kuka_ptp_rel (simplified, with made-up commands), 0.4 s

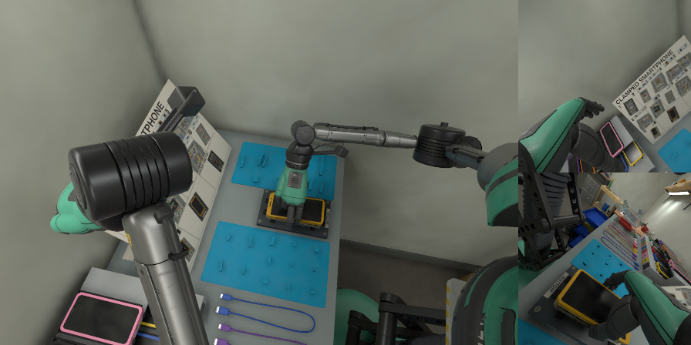R joints 26 49 -25 95 89 -88 -77, 414 -241 894, 0 0 -100, -15 99 0, 70, tips 15 5 126, 24 90 126, 6 91 125, -10 43 56, -22 42 51. L joints 90 9 -46 70 39 -103 39, 603 40 1253, 0 0 -100, -100 0 0, 96, tips 15 12 123, 21 -106 124, 4 -106 125, -13 -107 122, -28 -104 102. Torso joints 323. Base. Camera 377 127 1617, 20 -51 -84, -94 -35 -1

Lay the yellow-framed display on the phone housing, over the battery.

R: PTP_REL {A1 -1.64, A2 0.09, A3 0.73, A4 -0.21, A5 0.25, A6 1.76, A7 -1.48}
R: GRIP(55.1)
